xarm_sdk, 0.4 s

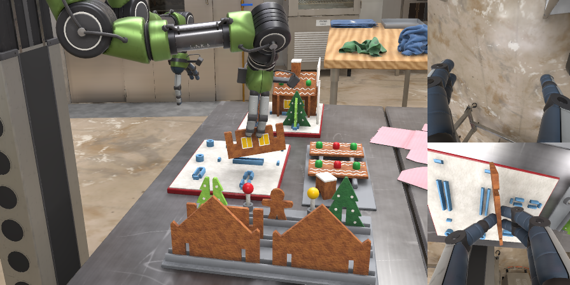R 484 -40 986, -10 -6 -99, 28 -96 4, 1, tips 0 -10 145, 12 9 147, -12 9 147. L 134 597 911, 6 38 -92, -14 -91 -39, 126, tips 0 75 145, 12 -74 147, -12 -74 147. Base. Camera 653 -1046 1334, -24 91 -35, 97 24 -3
right.set_servo_cartesian([483.9, -40.1, 986.5, 178.0, 6.3, 15.9])
right.set_gripper_position(7)
right.move_thumb(0.0, -9.6, 144.6)
right.move_index(11.5, 8.6, 146.6)
right.move_middle(-11.5, 8.6, 146.6)
left.set_servo_cartesian([134.2, 597.1, 911.0, -157.2, 0.1, -8.7])
left.set_gripper_position(850)
left.move_thumb(0.0, 75.2, 145.4)
left.move_index(11.5, -74.1, 146.5)
left.move_middle(-11.5, -74.1, 146.5)
base.move(0.0, 0.0, 0.0)

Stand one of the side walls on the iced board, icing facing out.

right.set_servo_cartesian([468.6, -11.2, 976.0, 177.6, 14.3, 0.1])
right.set_gripper_position(0)
right.move_thumb(0.0, 0.2, 140.3)
right.move_index(11.5, 0.6, 143.5)
right.move_middle(-11.5, 0.7, 143.5)
left.set_servo_cartesian([134.1, 597.2, 910.9, -157.2, 0.1, -8.7])
base.move(0.1, 0.1, 0.0)
